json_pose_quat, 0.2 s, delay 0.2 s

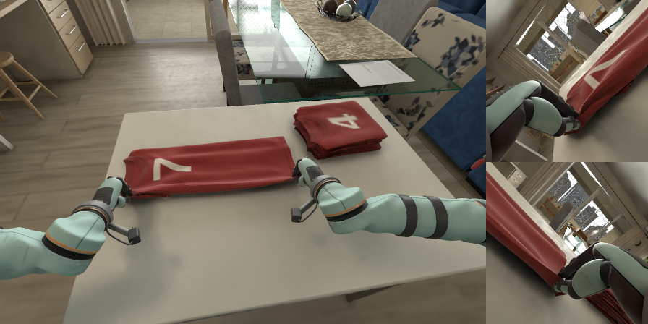R 509 -214 33, 43 1 -90, 90 2 43, 0, tips 13 29 105, 18 42 105, 3 42 106. L 502 216 32, 42 1 -91, -91 -1 -42, 0, tips 13 -30 105, 18 -42 105, 3 -42 106. Base. Head -8 38. Camera 190 -12 504, 63 -11 -77, -14 -99 3
{"right": {"position": [0.509, -0.214, 0.033], "rotation": [0.153, 0.683, 0.697, 0.157], "gripper": 0.000, "thumb": [0.013, 0.029, 0.105], "index": [0.018, 0.042, 0.105], "middle": [0.003, 0.042, 0.106]}, "left": {"position": [0.502, 0.216, 0.032], "rotation": [0.154, -0.695, 0.686, -0.150], "gripper": 0.000, "thumb": [0.013, -0.030, 0.105], "index": [0.018, -0.042, 0.105], "middle": [0.003, -0.042, 0.106]}, "base": [0.000, 0.000, 0.000], "head": [-0.139, 0.665]}

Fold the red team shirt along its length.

{"right": {"position": [0.499, -0.215, 0.023], "thumb": [0.019, 0.073, 0.077], "index": [0.014, 0.013, 0.087], "middle": [0.005, 0.026, 0.096]}, "left": {"position": [0.493, 0.216, 0.023], "thumb": [0.019, -0.074, 0.077], "index": [0.014, -0.013, 0.087], "middle": [0.005, -0.026, 0.096]}}
